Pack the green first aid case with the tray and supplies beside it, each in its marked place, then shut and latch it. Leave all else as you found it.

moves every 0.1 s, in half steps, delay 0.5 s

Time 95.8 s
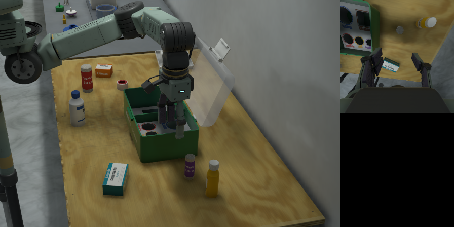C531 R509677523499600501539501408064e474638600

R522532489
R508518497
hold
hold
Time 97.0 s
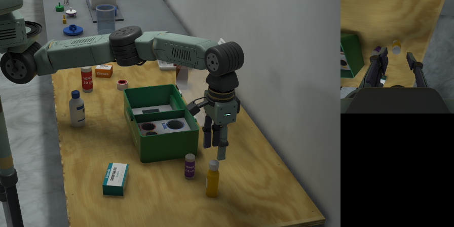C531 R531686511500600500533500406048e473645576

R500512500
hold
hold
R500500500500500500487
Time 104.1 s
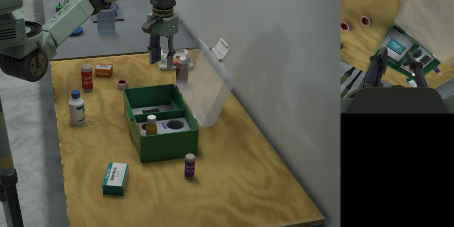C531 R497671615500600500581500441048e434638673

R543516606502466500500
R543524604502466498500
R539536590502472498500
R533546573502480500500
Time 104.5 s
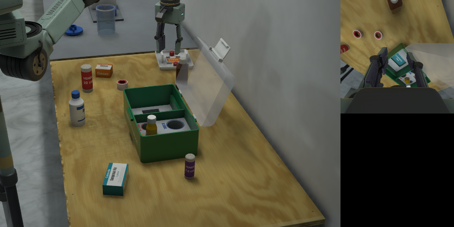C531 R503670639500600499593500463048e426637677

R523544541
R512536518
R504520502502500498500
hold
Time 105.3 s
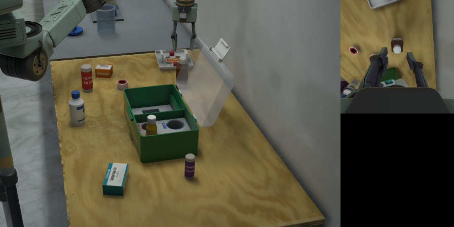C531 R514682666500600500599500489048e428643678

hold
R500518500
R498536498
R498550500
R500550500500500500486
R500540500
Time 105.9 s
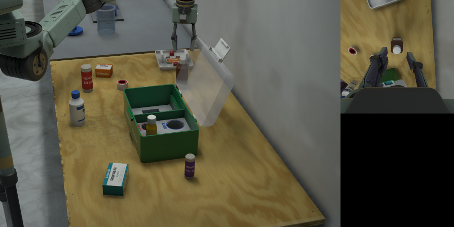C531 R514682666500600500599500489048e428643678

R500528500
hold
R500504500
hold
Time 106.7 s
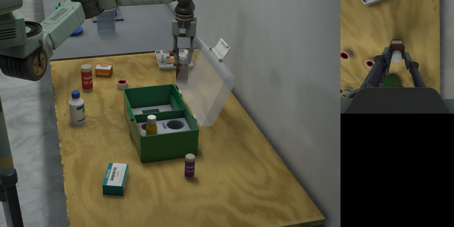C531 R514695666500600501599500489034e427649680

hold
hold
hold
hold
R498476498
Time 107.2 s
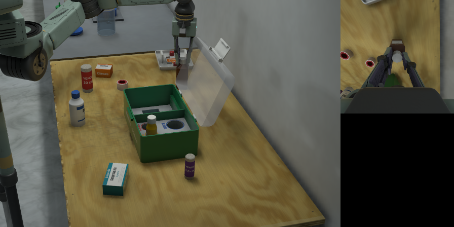C531 R514695666500600501599500489025e427649680

R493452491
R481428471500496500500
R468420452500494500500
R458424434500492500500
R453432424498492500500
R454444420498490502500
R454448414500490502500
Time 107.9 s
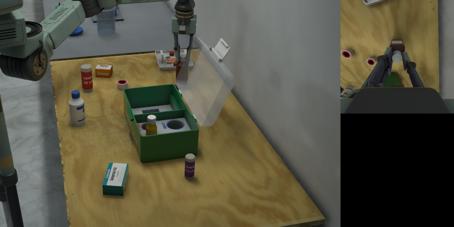C531 R513689664500600500599500490025e426645679

R457454408500490502500
R462460404500490500500
R470468399498490500500
R479476393498490500500
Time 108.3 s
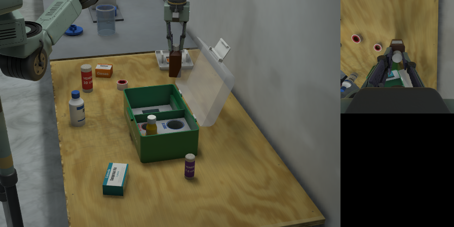C531 R505674651501600500600499495025e422637678

R492486390498490502500
R502494389500490502500e559494463
R514502391500490500500e570502458
R521510394498490500500e568500454
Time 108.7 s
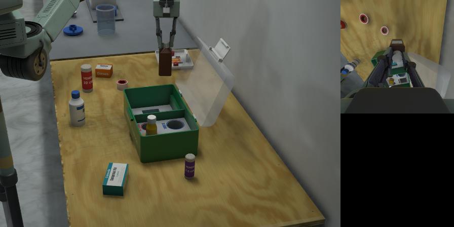C531 R496665632500600501600500503025e422629674

R527512395498490500500e577512449
R531516395498490500500e578514441
R535520400500490498500e569506436
R537522400500490498500
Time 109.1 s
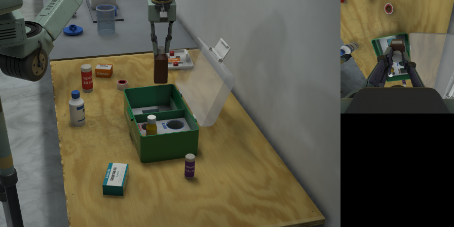C531 R495663610500600501600500510025e433627666

R536526404500490498500
R538534408498490500500e565530434
R532542423e557544447
R525548443498496500500e541538461
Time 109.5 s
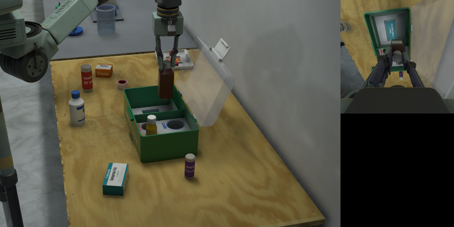C531 R501666588499600500599501517025e448628654

R514542470500498498500
R505532489
R502516498
hold
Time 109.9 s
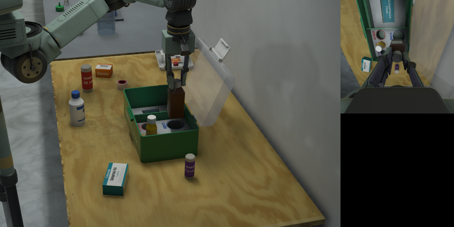C531 R508672568499600500597501524025e461632640

hold
hold
hold
hold
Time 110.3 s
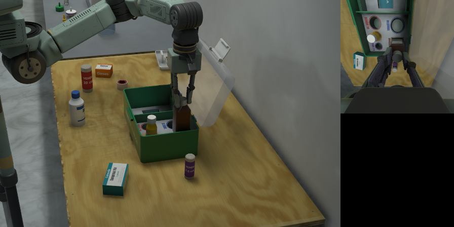C531 R511680562500600500597500525025e464636638

hold
R498502500
R498504500500500498500
R498508502
R500508502
R500510500
R500510500
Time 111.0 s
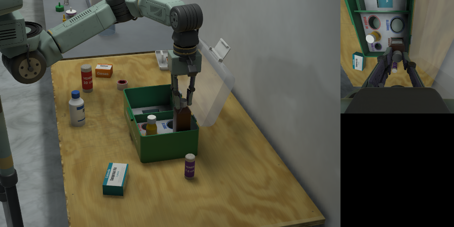C531 R511680562500600500597500525025e464636638

R500510500
R500510500
R500510500
R500510500
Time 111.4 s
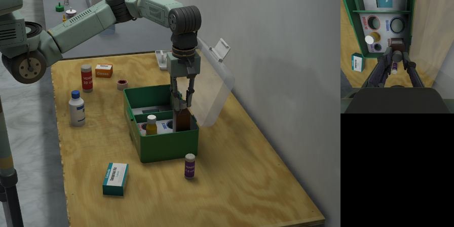C531 R511682563501600500597499525025e464636638

R500510500
R500510500
R500510500
R500510500
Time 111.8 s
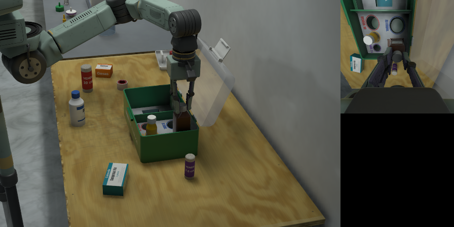C531 R511685563501600500597499525025e464637639

R500510500
R500510500
R500510500
R500510500
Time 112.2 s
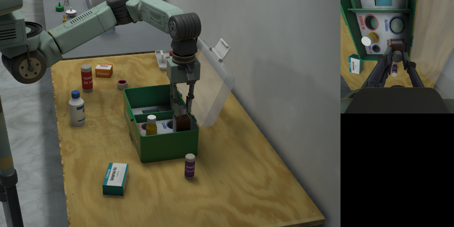C531 R511687563501600500597499525025e464638639

R500510500
R500510500
R500510500
R500510500
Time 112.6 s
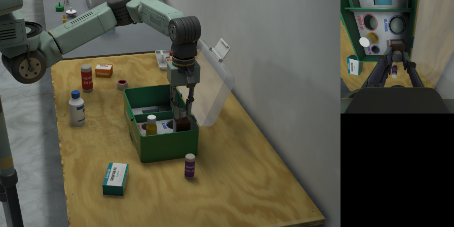C531 R511689563501600500597499525025e465639640

R500510500
R500510500
R500508500
hold
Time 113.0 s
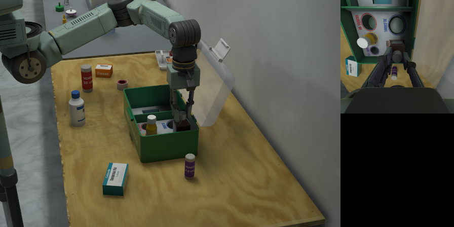C531 R511692563501600500597499525025e465640640

hold
R500502500500500500510
hold
hold
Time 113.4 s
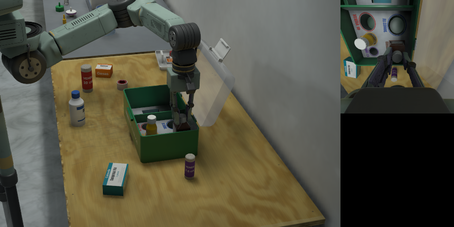C531 R511694563501600500597499525025e465641640

hold
hold
hold
R500476500
R501452496500502500514
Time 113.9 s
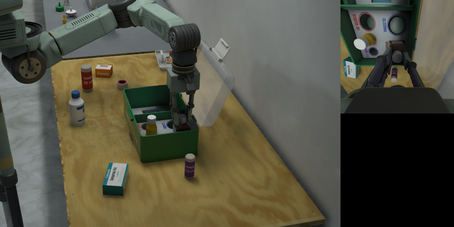C531 R511694563501600500597499525033e465641640

R503436478500504500500
R506442454500506500500
R512458425500510500500
R516480403500514500500
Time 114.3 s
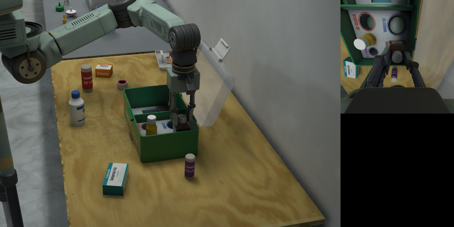C531 R511693563501600500597499525035e465641640

R518508393500514500500
R517532397500514500500
R512550419500512500500
R510556439498510500500
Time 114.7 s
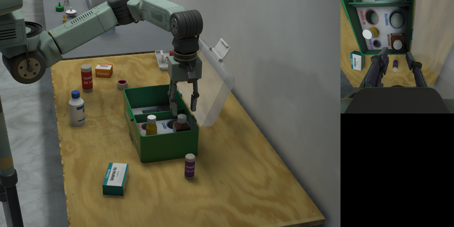C531 R512681554501600500598499521049e467636631

R507550465498506500500
R504536484
R501518496
hold
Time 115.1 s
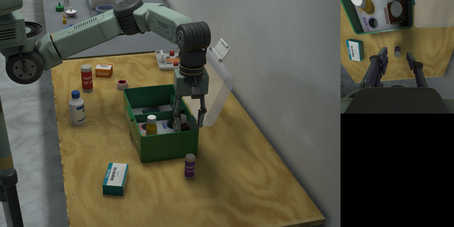C531 R515686534500600501599500511049e473639612

hold
hold
hold
R500518500
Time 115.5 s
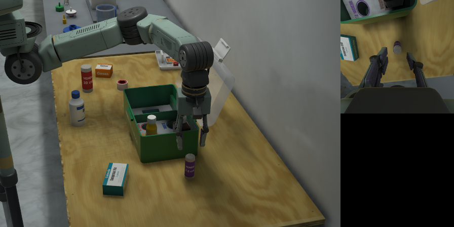C531 R516693529500600500600500508049e475643609

R500538500500502500500
R500552502
R502552500500500500486
R500544500
R500528500
